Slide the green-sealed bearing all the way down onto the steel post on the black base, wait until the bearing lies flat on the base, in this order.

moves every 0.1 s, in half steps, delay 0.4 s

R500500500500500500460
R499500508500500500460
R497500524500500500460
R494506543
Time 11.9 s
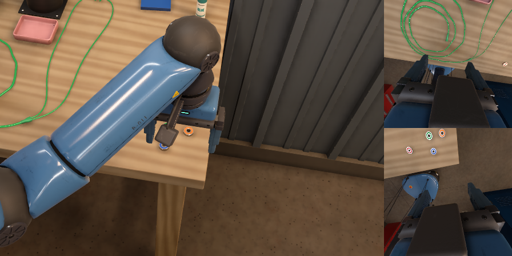C557 R508676357500600500599500485094e448642311 L401676414500600500599500485094e353631351

R492514561
R492524573500500500460
R490532581
R490542581
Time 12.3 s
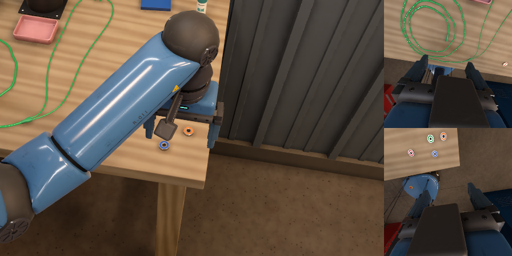C557 R508676361500600500599500484090e449642312 L401676414500600500599500485094e353631352

R490550577
R491550565
R493546549
R497536532
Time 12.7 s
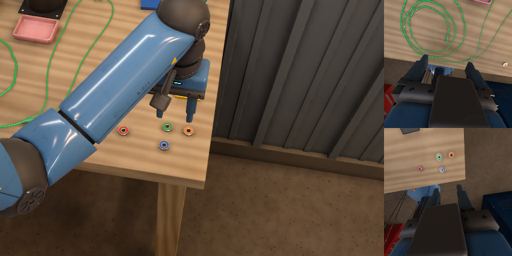C557 R505683377500600499599500485042e452639319 L401676414500600500599500485094e353631351

R498524518
R499512508
hold
hold
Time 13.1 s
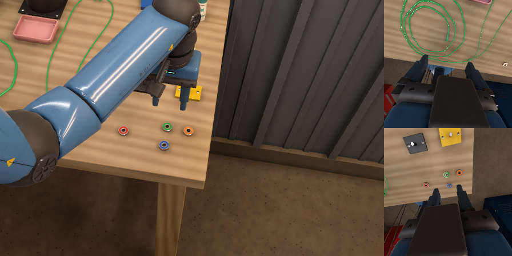C557 R504694391500600499599500485042e454636328 L401676414500600500599500485094e353631351

hold
hold
R500502500 L500500500
R500512500e500512498 L500510500e500512500
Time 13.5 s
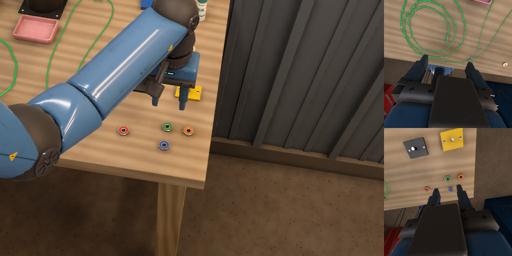C557 R503696392500600499599500484042e455635329 L401676414500600500599500485094e353631351

R500528500e500530498 L500528500e500530500
R498540498e500542498 L500540498e500542500
R500542500e500544498 L500542500e500542500
R500536500e500538500 L500536500e500538500
R500522500e500526500 L500522500e500526500
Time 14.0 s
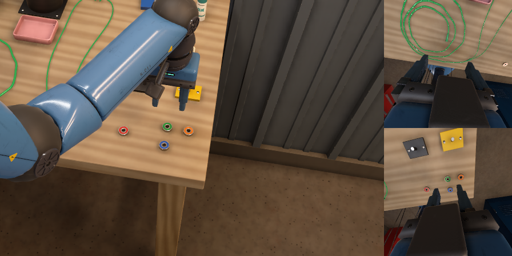C557 R504697392500600500599500484042e455636329 L401677414500600500599500485094e353631352

hold
hold
hold
hold
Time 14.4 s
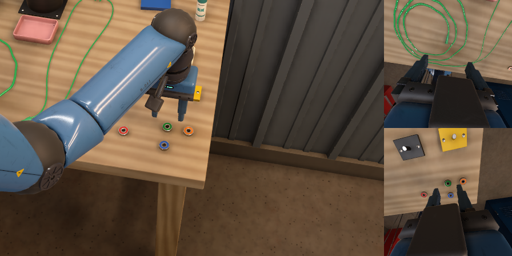C557 R503706392500600499599500484042e455645329 L401686414500600500599500485094e353640351

hold
R500508500
R500516498
R500524498
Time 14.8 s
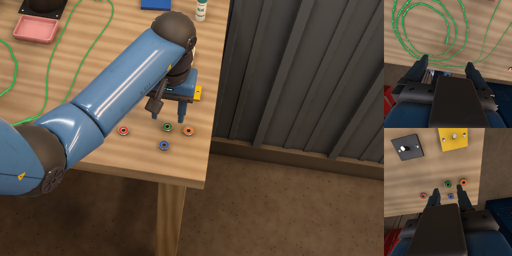C557 R503707392500600500599500484042e455646329 L401687414500600500599500485094e353642352

R500530498
R498528498
R498522500
R500516500
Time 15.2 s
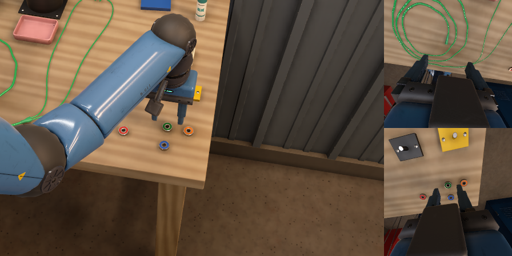C557 R503709392500600499599500485042e455646329 L401687414500600500599500485094e353642352

R500514500
R500510500
R500506500
hold
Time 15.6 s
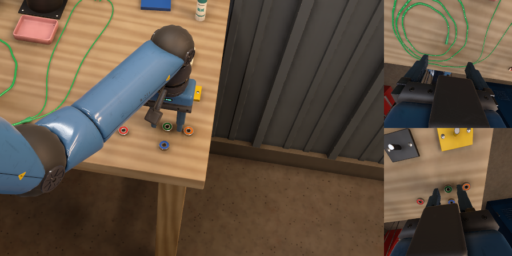C557 R503715392500600499599500484042e455646329 L401687414500600500599500485094e353642351

hold
hold
R500500500500500500460
R500500500500500500460
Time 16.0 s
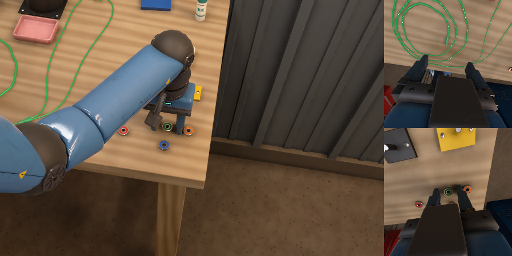C557 R503718392500600499599500484042e455646330 L401687414500600500599500485094e353642351

R500500500500500500460
R500498498500500500466
hold
hold
R500500500
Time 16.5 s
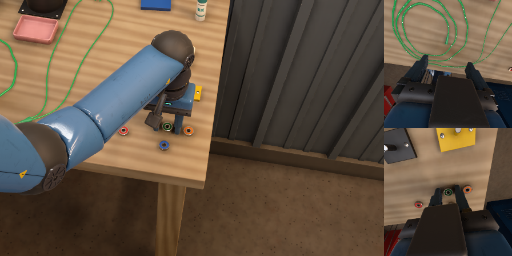C557 R503718392500600499599500484027e455646330 L401687414500600500599500485094e353642351

R500502500
hold
hold
R498488502
R497474506
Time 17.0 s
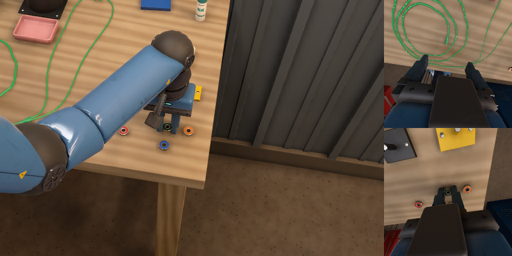C557 R503718392500600499599500484020e455646330 L401687414500600500599500485094e353642351

R490460519
R482454536
R474458557
R467466572
R464478578
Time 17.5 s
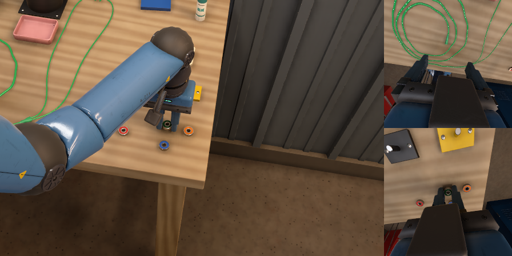C557 R503715393500600500599500485020e455646330 L401687414500600500599500485094e353642351

R466490576
R472502561
R479510546
R487512530
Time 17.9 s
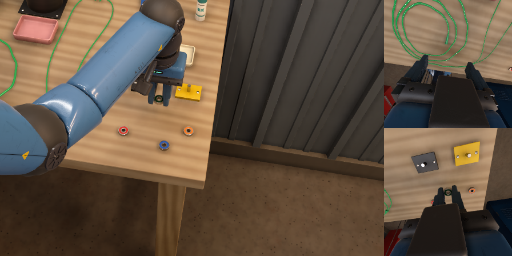C557 R497706404500600499599500484020e455642337 L401687414500600500599500485094e353642351

R494512517
R497510506502500500500
R498508502
hold
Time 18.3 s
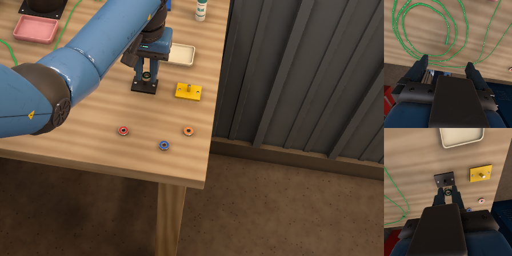C557 R491707418500600499599500484020e456635348 L401687414500600500599500485094e353642351

hold
hold
hold
hold
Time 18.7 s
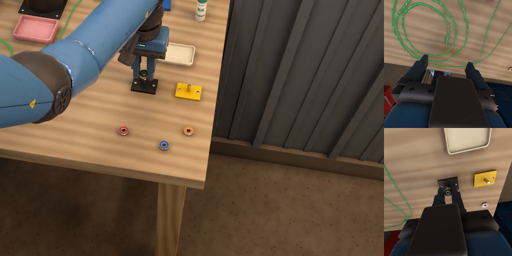C557 R490709420500600500599500485020e456633350 L401687414500600500599500485094e353642351

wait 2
R500502498
R502504498
R502506498
R502506500
R500506500
R500506500
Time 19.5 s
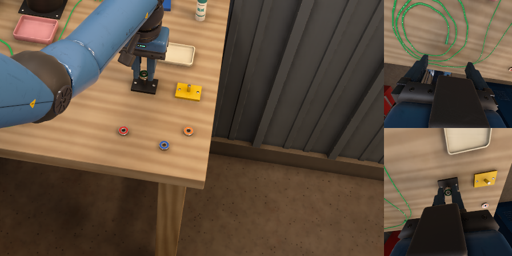C557 R490709420500600500599500485020e456633350 L401687414500600500599500485094e353642352

R500506500
R500506500
R500508500
hold
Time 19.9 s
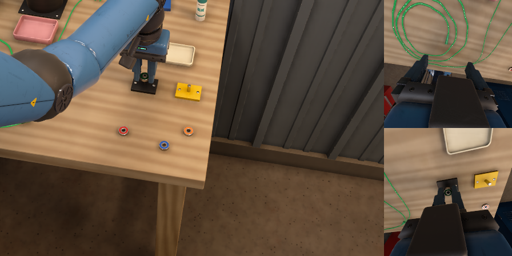C557 R490711420500600500599500484020e456633351 L401687414500600500599500485094e353642351

hold
hold
hold
hold
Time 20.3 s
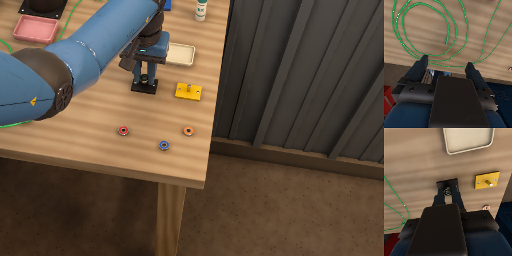C557 R490712420500600500599500485020e456633351 L401687414500600500599500485094e353642351

R500504500
R500510500
R500514500
R500512500
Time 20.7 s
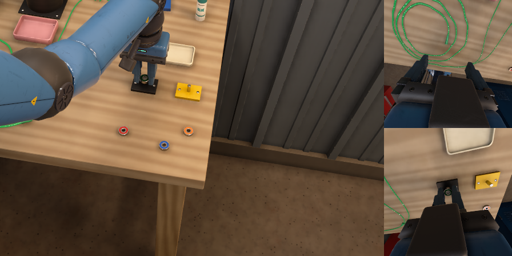C557 R490712420500600500599500485020e456633351 L401687414500600500599500485094e353642352

R500510500
R500508500
R500506500
hold
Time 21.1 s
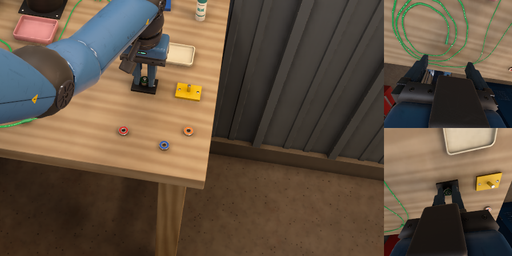C557 R490714420500600500599500484020e457632352 L401687414500600500599500485094e353642351

hold
R500502500500500500517
hold
hold
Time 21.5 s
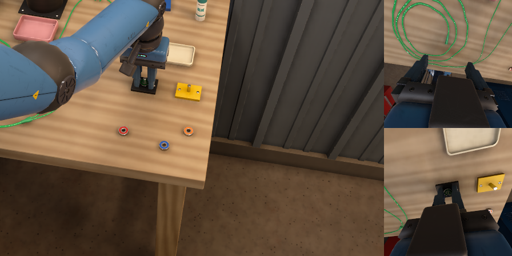C557 R490716420500600500599500485020e457631353 L401687414500600500599500485094e353642352

hold
hold
hold
R500498498
R500488498
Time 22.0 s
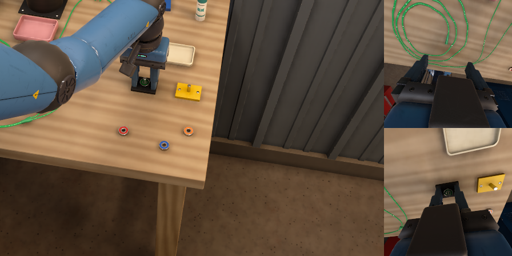C557 R490716420500600500599500485037e457631353 L401687414500600500599500485094e353642352

R500472500
R500454500
R500440498
R500436498
R498438498
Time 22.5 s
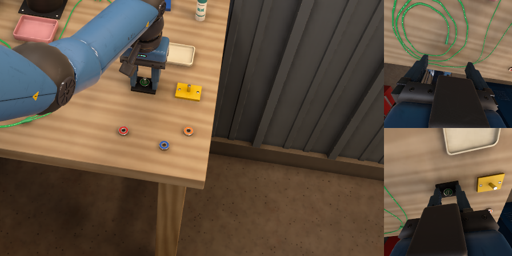C557 R490715420500600500599500485037e457631352 L401687414500600500599500485094e353642351

R500450500
R500466500
R500482500
hold
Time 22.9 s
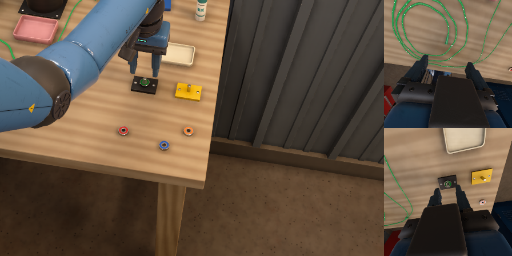C557 R490703420500600500599500485037e455635349 L401687414500600500599500485094e353642351

hold
hold
hold
hold
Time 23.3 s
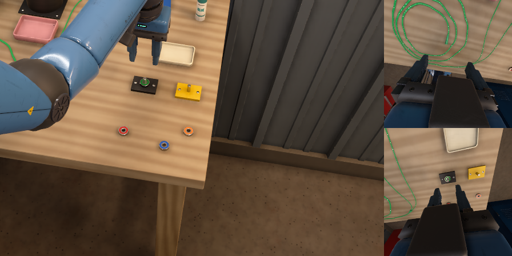C557 R490695420500600500599500484037e455635348 L401687414500600500599500485094e353642351

hold
hold
hold
hold
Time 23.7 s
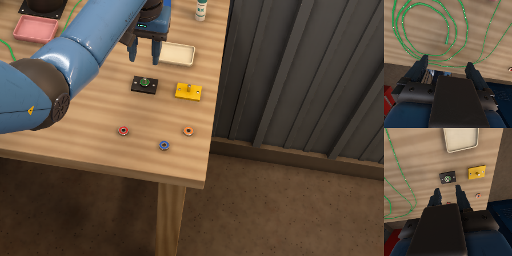C557 R490695420500600500599500485037e455635348 L401687414500600500599500485094e353642351

hold
hold
hold
hold
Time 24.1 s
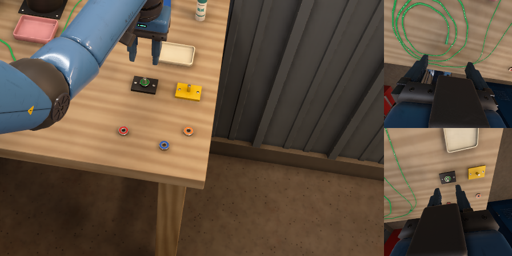C557 R490695420500600500599500484037e455635348 L401687414500600500599500485094e353642351

hold
hold
hold
hold
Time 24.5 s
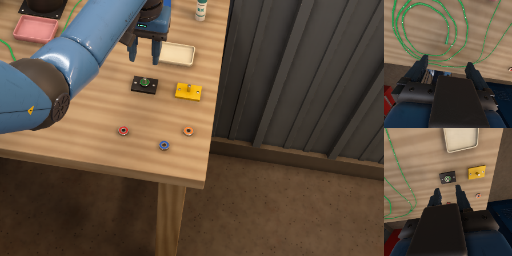C557 R490695420500600500599500485037e455635348 L401687414500600500599500485094e353642351

hold
hold
hold
hold
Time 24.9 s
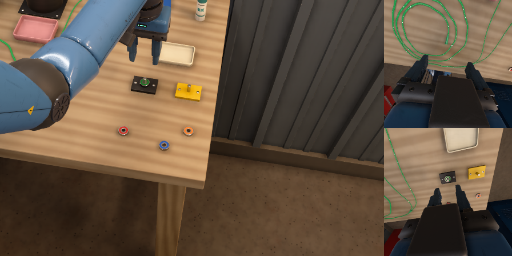C557 R490695420500600500599500485037e455635348 L401687414500600500599500485094e353642351

done
